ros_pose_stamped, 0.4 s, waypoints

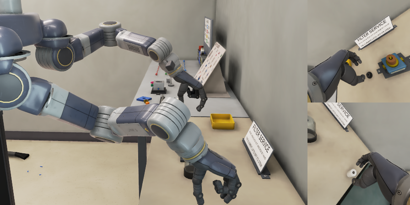R 547 -256 69, 0 0 -100, 97 26 0, 45, tips 15 16 125, 23 77 126, 6 77 125, -10 40 66, -21 39 60. L 555 218 137, 0 0 -100, -100 -2 0, 39, tips 15 -20 124, 24 -74 125, 7 -74 126, -10 -40 66, -22 -39 59. Base. Camera 401 -905 491, 2 96 -28, 100 -2 -1
right_pose: {position: {x: 0.5465, y: -0.2560, z: 0.0693}, orientation: {x: 0.608, y: 0.794, z: 0.000, w: 0.001}}
right_gripper: {position: 0.0454}
right_thumb: {thumb_x: 0.0147, thumb_y: 0.0165, thumb_z: 0.1246}
right_index: {index_x: 0.0235, index_y: 0.0769, index_z: 0.1260}
right_middle: {middle_x: 0.0059, middle_y: 0.0770, middle_z: 0.1255}
right_ring: {ring_x: -0.0100, ring_y: 0.0400, ring_z: 0.0664}
right_little: {little_x: -0.0215, little_y: 0.0391, little_z: 0.0600}
left_pose: {position: {x: 0.5551, y: 0.2181, z: 0.1370}, orientation: {x: -0.714, y: 0.700, z: 0.001, w: 0.000}}
left_gripper: {position: 0.0392}
left_thumb: {thumb_x: 0.0148, thumb_y: -0.0198, thumb_z: 0.1241}
left_index: {index_x: 0.0242, index_y: -0.0740, index_z: 0.1253}
left_middle: {middle_x: 0.0067, middle_y: -0.0739, middle_z: 0.1256}
left_ring: {ring_x: -0.0102, ring_y: -0.0402, ring_z: 0.0657}
left_little: {little_x: -0.0217, little_y: -0.0392, little_z: 0.0592}
base: {forward: 0.0000, left: 0.0000, turn_left: 0.000}

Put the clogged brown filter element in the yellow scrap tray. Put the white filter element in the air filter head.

right_pose: {position: {x: 0.5472, y: -0.2568, z: 0.0685}, orientation: {x: 0.608, y: 0.794, z: 0.001, w: 0.002}}
right_gripper: {position: 0.0456}
right_thumb: {thumb_x: 0.0145, thumb_y: 0.0165, thumb_z: 0.1248}
right_index: {index_x: 0.0236, index_y: 0.0771, index_z: 0.1261}
right_middle: {middle_x: 0.0058, middle_y: 0.0772, middle_z: 0.1255}
right_ring: {ring_x: -0.0100, ring_y: 0.0400, ring_z: 0.0665}
right_little: {little_x: -0.0206, little_y: 0.0388, little_z: 0.0595}
left_pose: {position: {x: 0.5470, y: 0.1187, z: 0.1452}, orientation: {x: -0.712, y: 0.703, z: 0.001, w: -0.001}}
left_thumb: {thumb_x: 0.0150, thumb_y: -0.0204, thumb_z: 0.1242}
left_index: {index_x: 0.0242, index_y: -0.0741, index_z: 0.1252}
left_middle: {middle_x: 0.0066, middle_y: -0.0739, middle_z: 0.1256}
left_ring: {ring_x: -0.0102, ring_y: -0.0405, ring_z: 0.0658}
left_little: {little_x: -0.0215, little_y: -0.0389, little_z: 0.0593}
